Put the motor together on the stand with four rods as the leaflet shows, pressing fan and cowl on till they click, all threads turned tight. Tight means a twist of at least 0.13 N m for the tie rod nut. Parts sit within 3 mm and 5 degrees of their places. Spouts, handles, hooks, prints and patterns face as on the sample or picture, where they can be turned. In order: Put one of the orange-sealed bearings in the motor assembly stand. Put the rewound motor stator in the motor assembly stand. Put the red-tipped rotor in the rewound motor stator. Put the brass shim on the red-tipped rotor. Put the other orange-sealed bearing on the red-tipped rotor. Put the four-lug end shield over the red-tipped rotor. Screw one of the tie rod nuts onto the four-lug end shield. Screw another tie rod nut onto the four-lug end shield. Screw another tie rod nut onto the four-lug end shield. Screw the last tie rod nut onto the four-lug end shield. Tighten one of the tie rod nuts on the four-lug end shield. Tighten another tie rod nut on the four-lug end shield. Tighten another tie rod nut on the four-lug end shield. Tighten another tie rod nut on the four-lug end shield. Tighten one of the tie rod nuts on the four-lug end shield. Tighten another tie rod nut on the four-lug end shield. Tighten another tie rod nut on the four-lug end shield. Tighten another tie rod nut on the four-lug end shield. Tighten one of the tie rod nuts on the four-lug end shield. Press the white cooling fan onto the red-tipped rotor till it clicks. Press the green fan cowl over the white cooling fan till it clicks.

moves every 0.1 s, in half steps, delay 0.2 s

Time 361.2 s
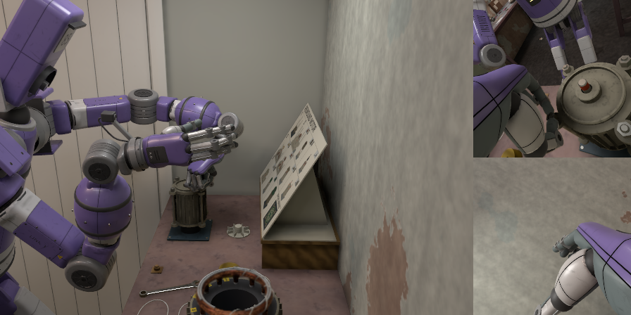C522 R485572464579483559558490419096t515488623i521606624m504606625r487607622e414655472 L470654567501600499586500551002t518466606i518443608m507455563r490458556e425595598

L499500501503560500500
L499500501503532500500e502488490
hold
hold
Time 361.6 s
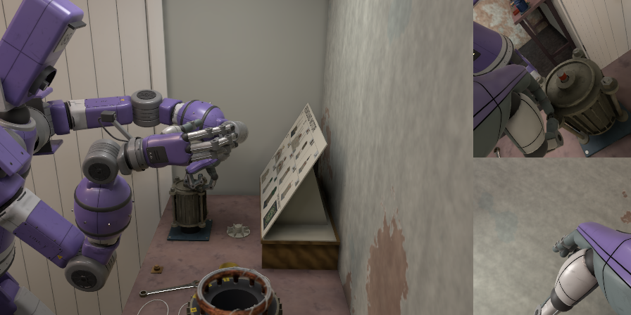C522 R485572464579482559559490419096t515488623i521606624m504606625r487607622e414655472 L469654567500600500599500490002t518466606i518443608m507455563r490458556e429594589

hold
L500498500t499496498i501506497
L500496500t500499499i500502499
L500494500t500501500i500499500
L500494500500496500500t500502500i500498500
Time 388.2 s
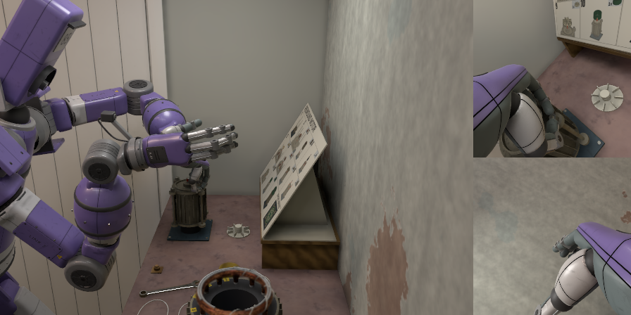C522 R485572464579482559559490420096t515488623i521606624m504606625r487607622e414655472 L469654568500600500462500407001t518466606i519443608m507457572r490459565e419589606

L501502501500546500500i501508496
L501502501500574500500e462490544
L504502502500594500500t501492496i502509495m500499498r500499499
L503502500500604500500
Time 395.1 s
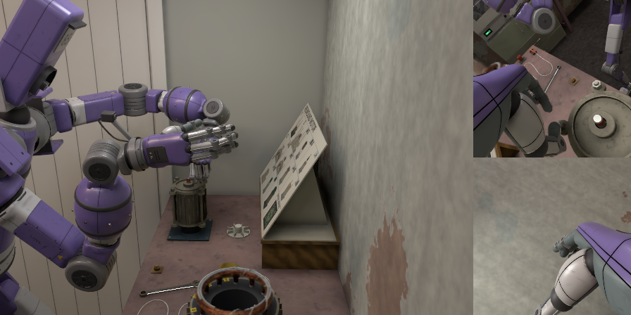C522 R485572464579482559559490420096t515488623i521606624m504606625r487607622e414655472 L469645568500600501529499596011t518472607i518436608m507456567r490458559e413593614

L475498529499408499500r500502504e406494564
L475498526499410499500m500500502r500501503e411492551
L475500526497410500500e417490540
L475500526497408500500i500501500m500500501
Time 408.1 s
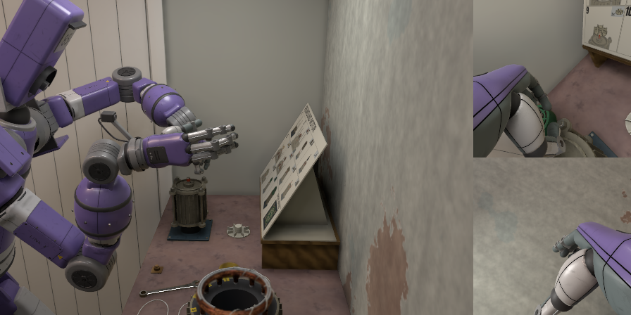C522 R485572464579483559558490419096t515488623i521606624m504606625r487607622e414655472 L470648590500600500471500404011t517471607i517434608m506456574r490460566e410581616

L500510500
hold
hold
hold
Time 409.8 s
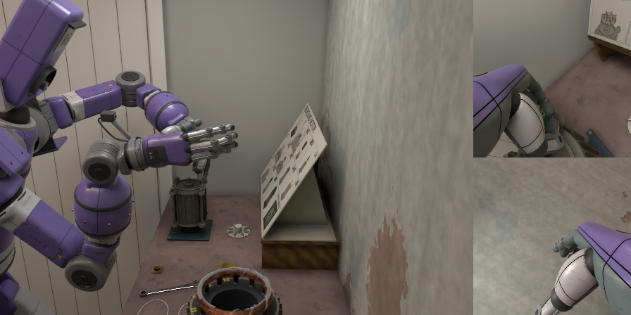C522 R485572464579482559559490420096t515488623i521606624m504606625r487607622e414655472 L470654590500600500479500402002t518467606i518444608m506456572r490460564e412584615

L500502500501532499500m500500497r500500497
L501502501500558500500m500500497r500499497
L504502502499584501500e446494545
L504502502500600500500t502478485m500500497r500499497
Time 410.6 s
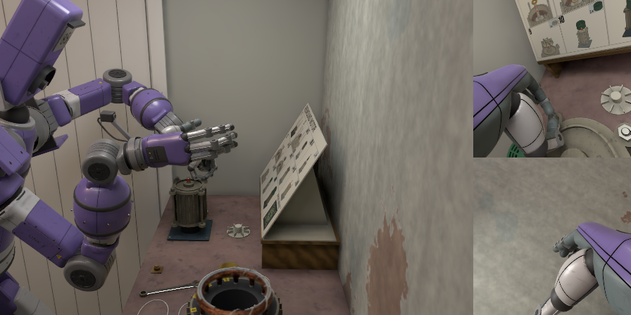C522 R485572464579482559559490420096t515488623i521606624m504606625r487607622e414655472 L470654590500600500415500447001t518466607i518444609m507456565r490459557e396585627

L501502499500584500500i506523481m500499499r500499499
L500502497500576500500
L500502497500566500500
L500502497501560499500
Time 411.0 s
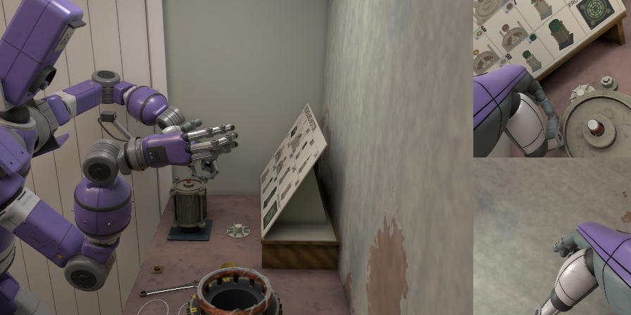C522 R485572464579483559559490420096t515488623i521606624m504606625r487607622e414655472 L471654590500600500401500515001t518466607i518444609m507456563r490457556e386587633

L500502497501550499500e509506497
L500502497500542500500
L500502500500536500500
L499502499500534500500
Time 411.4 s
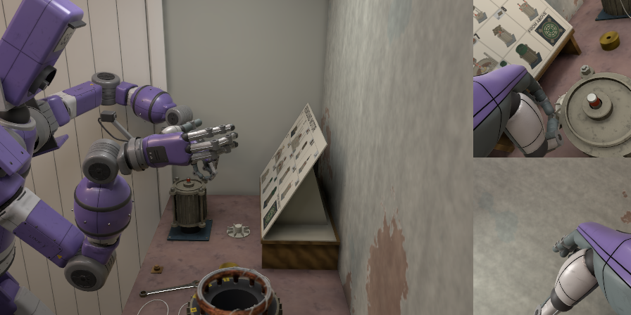C522 R485572464579483559559490420096t515488623i521606624m504606625r487607622e414655472 L471654590500600500417500555001t518466607i518444609m507455562r490457555e386588633

L500502497500534500500
L500502497500534500500
L499502499501534499500e521504491
L499502499503534500500
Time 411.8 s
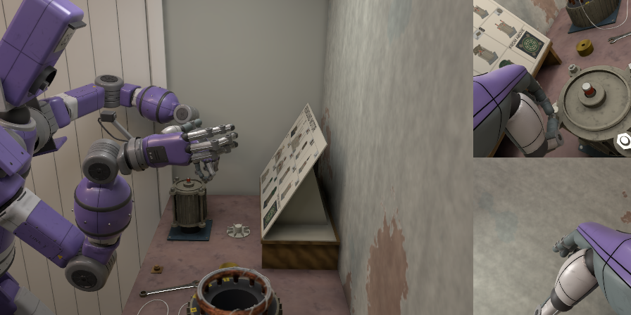C522 R485572464579482559559490420096t515488623i521606624m504606625r487607622e414655472 L471654589500600500434500575001t518466607i518444609m507455562r490457555e389590632

L499502499501534501500
L499502499500532500500
L499502499500532500500
L499502499500534500500
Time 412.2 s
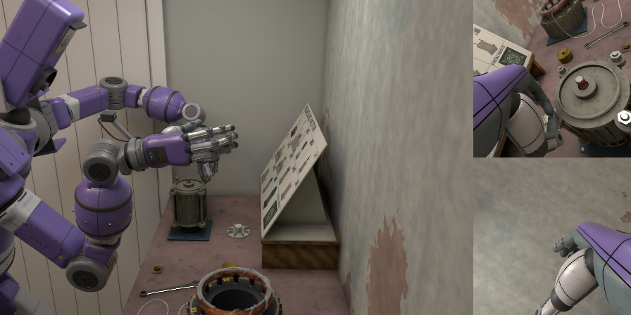C522 R485572464579483559559490419096t515488623i521606624m504606625r487607622e415655472 L471654589500600500455500589001t518466607i518444609m507455562r490457555e393591630

L499502499500534500500
L499502499500532500500e527502482
L499502499501526501500
hold
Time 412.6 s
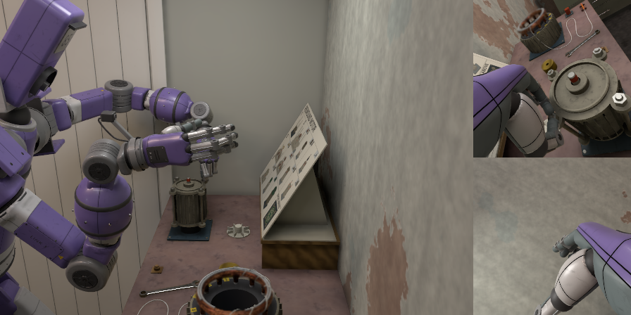C522 R485572464579483559559490419096t515488623i521606624m504606625r487607622e415655472 L471654589500600499478501598001t519466607i518444609m507455562r490457555e398593627

hold
hold
hold
hold
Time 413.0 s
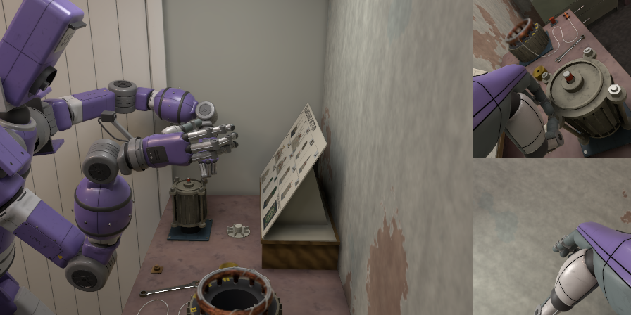C522 R485572464579483559559490420096t515488623i521606624m504606625r487607622e414655472 L471654589500600500489500599001t519466607i518444609m507455562r490457555e401593625

hold
L499502499500514500500
L499502499500528500500
L499502499500534500500t501478485
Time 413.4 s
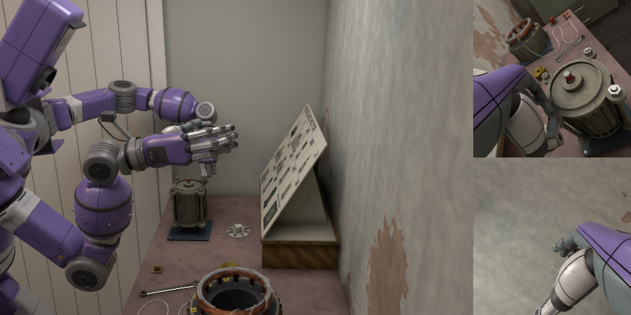C522 R485572464579483559559490420096t515488623i521606624m504606625r487607622e414655472 L471654589500600500489500599001t519466607i518444609m507455562r490457555e401593625

L499502499501534499500
L499502499501534499500
L499502499501532501500e528498474
L500502500501520501500
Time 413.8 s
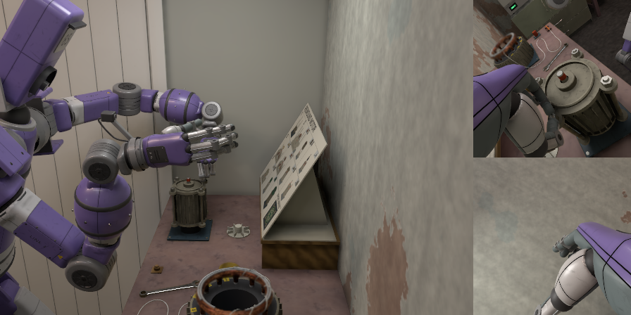C522 R485572464579483559559490419096t515488623i521606624m504606625r487607622e414655472 L471654589500600500512500599001t518466607i518444609m507455562r490457555e406594621

hold
L499502501500502500500
hold
hold
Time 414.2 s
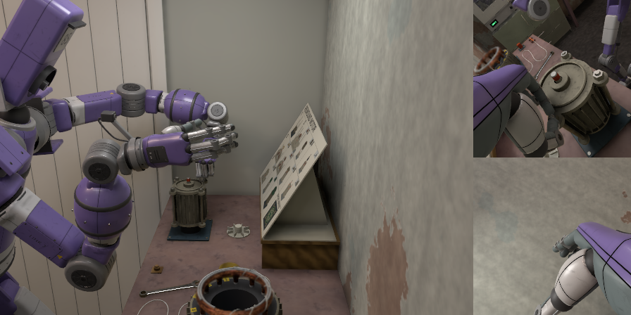C522 R485572464579482559559490419096t515488623i521606624m504606625r487607622e414655472 L471654589500600500527500596001t518466607i518444609m507455562r490457555e410594618

L500502500500514500500
L499502499500528500500
L497502500500534500500
L497502500501534499500
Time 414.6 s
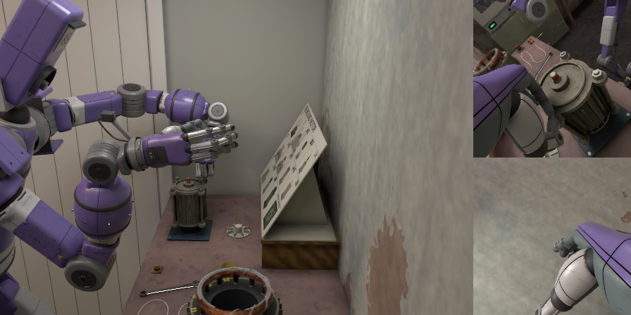C522 R485572464579482559559490420096t515488623i521606624m504606625r487607622e414655472 L471654589500600500531500595001t519466607i518444609m507455562r490457555e411594616

L497502500503534500500
L499502501501532501500
L499502501500522500500
hold
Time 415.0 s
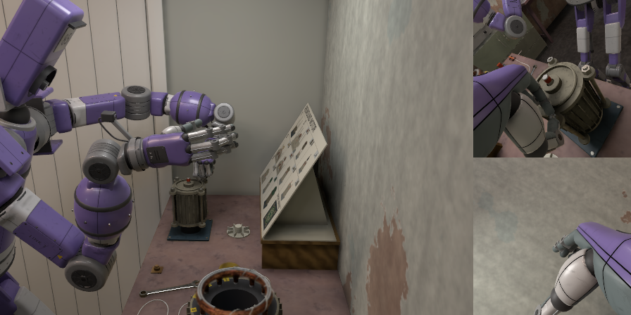C522 R485572464579483559559490419096t515488623i521606624m504606625r487607622e414655472 L471654588500600500553500585001t519466607i518444609m507455562r490457555e416595611

hold
L499502501503516500500
L499502501503530500500
L499502501501534501500e518498472
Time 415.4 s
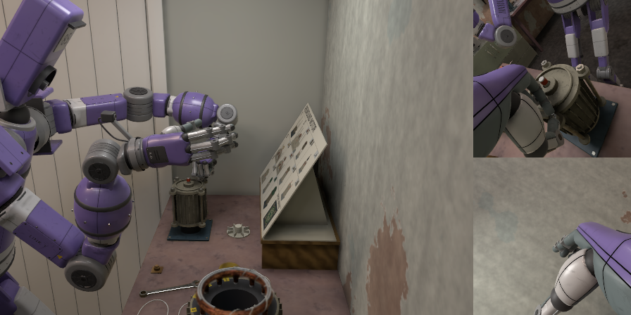C522 R485572464579482559559490420096t515488623i521606624m504606625r487607622e414655472 L471654588500600499561500579001t519466607i518444609m507455562r490457555e418596609

L499504501500534500500t499478484
L499504501501536499500
L499504501501534499500
L499504501503522500500
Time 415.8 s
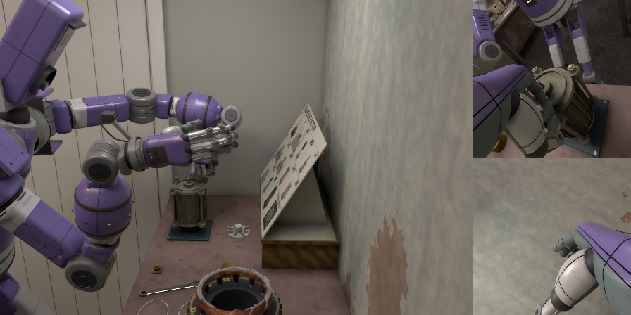C522 R485572464579483559559490419096t515488623i521606624m504606625r487607622e414655472 L470654588500600499577501564001t519466607i518444609m507455562r490457555e421595604

hold
hold
L500502503500502500500t499483489i504518487
Lt499494497i501507497
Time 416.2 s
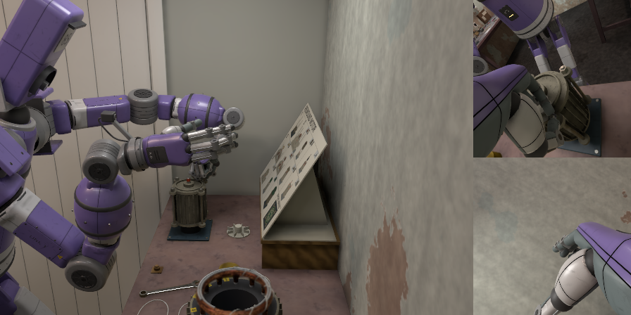C522 R485572464579482559559490419096t515488623i521606624m504606625r487607622e414655472 L470654588500600500586500551001t519466607i518444609m507455562r490457555e423596601

L499500501501502499500t500501500i500499500
L499498501t500502500
L500490503t501502500i500497500
L500480500500498500500t500503500
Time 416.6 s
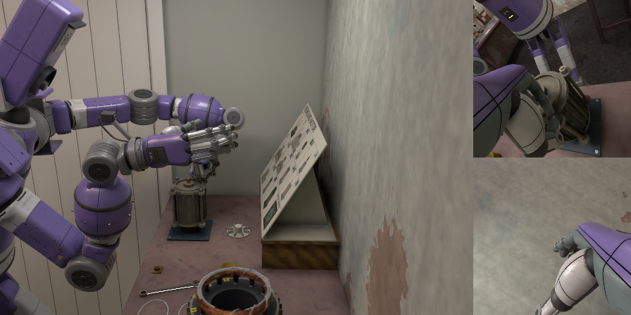C522 R485572464579482559559490420096t515488623i521606624m504606625r487607622e414655472 L470653588500600500586500551002t519467607i518444609m507455562r490457555e423595601

L497462497500490500500t500505500i499493499m500500502r500501502e491474511
L494452494500478500500t499504500i499493499m500501506r500501505
L488464490500452500500t499501499m500502507r500501505
L482484484499428499500m500501507r500501505
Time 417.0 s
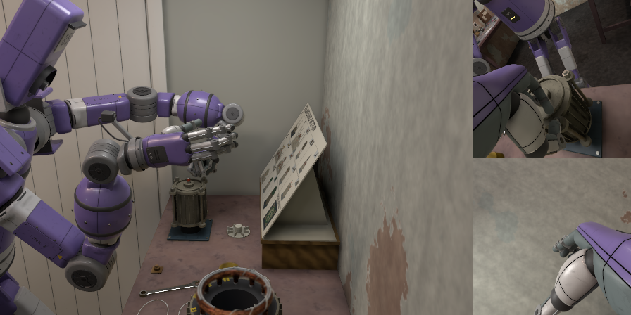C522 R485572464579482559559490420096t515488623i521606624m504606625r487607622e414655472 L470649588500600500585500553008t519470607i518440609m507455563r490457556e422593602

L478496482499414499500m500500506r500501505e426494584
L476498481499412499500r500501505e423492579
L475500480497412500500e415492573
L476500481497414500500i500501499e418494562
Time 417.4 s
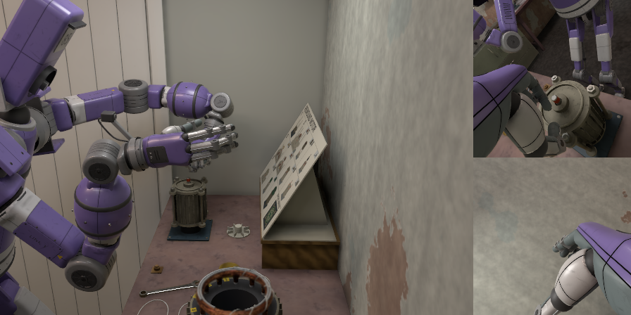C522 R485572464579482559559490420096t515488623i521606624m504606625r487607622e414655472 L467644585501600501552499585011t518471606i517434608m507457572r490459562e412590616

L476500481497410500500m500500501e417494554
L476500481499410499500e415494547
L476500481499410499500e423494538
L477500478499412499500
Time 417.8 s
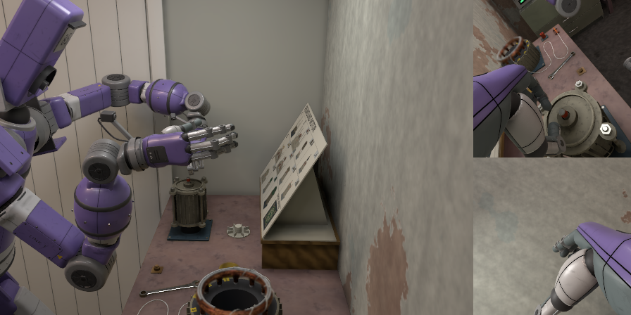C522 R485572464579482559559490420096t515488623i521606624m504606625r487607622e414655472 L462644581500600501490499600010t518471606i517435608m507457574r490459566e394588629

L478500480499418499500
L479500481497420500500
L479500481497424500500
Re501500501 L481500483500424500500e497512503
